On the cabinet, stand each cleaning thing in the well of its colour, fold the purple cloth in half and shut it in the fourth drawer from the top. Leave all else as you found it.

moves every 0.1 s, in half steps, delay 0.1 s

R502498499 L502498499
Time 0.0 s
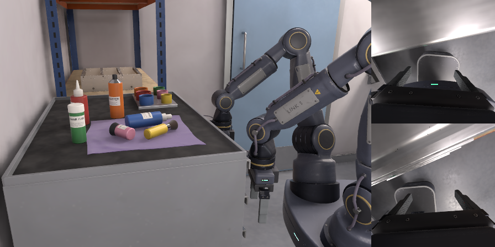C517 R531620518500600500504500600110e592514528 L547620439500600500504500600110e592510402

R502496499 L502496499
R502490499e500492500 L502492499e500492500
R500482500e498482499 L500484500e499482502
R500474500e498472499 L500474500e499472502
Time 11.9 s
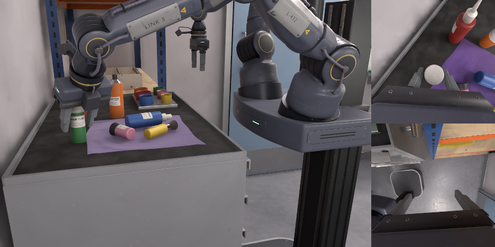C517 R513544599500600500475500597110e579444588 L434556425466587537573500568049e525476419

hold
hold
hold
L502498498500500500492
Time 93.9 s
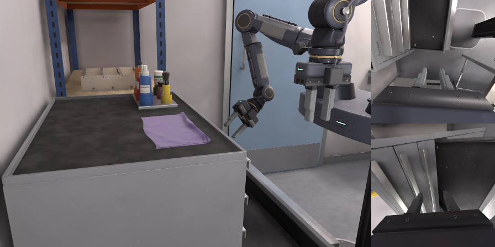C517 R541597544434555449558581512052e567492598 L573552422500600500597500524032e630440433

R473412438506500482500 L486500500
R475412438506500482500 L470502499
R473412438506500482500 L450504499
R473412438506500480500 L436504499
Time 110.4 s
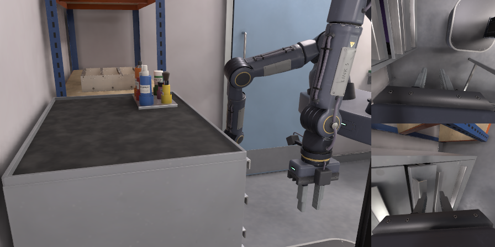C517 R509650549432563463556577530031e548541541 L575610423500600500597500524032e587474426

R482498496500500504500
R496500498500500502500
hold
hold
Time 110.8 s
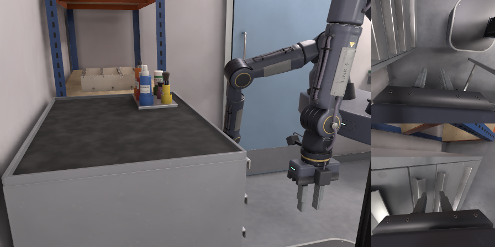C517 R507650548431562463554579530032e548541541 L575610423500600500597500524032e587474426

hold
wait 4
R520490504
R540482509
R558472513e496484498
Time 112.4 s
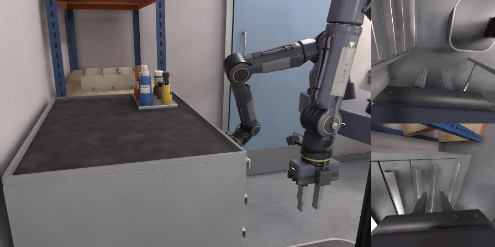C517 R529640554431562463554578530032e547537543 L575610423500600500597500524032e587474426

R502498500
hold
hold
hold
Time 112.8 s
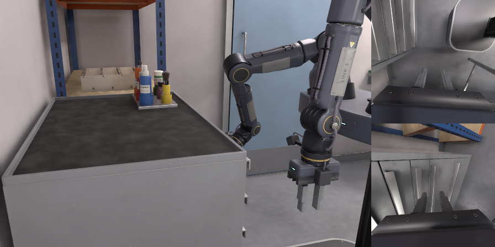C517 R529640554431562463555578530032e547537543 L575610423500600500597500524032e587474426

hold
hold
hold
hold
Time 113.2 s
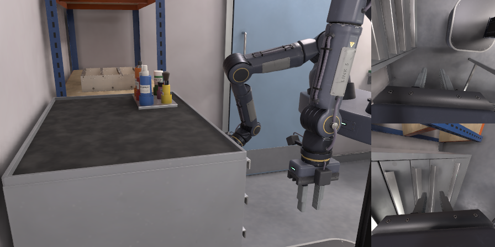C517 R529640554431562463555578530032e547537543 L575610423500600500597500524032e587474426

done
